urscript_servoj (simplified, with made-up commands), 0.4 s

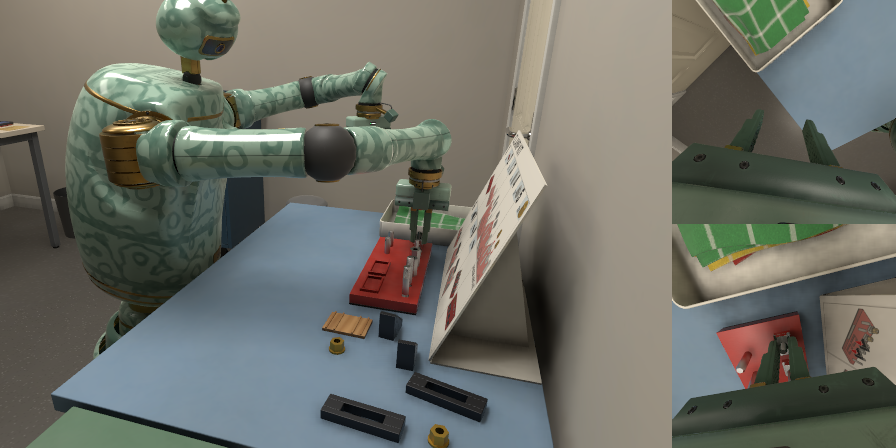R joints 109 9 -97 63 -117 104 -55, 624 -44 47, 0 0 -100, 97 -24 0, 13. L joints 116 50 -86 107 142 -122 36, 514 236 144, 0 -1 -100, -90 -44 0, 55. Torso joints 185. Base. Camera 467 -986 430, -2 93 -36, 100 3 2
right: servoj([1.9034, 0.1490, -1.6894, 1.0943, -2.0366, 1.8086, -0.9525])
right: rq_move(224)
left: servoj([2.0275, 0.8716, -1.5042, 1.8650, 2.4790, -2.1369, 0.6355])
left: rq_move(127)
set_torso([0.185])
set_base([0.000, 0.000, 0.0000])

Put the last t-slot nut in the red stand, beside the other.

right: servoj([1.8855, 0.1465, -1.6931, 1.0890, -2.0413, 1.7917, -0.9462])
right: rq_move(254)
left: servoj([2.0264, 0.8706, -1.5042, 1.8623, 2.4784, -2.1370, 0.6338])
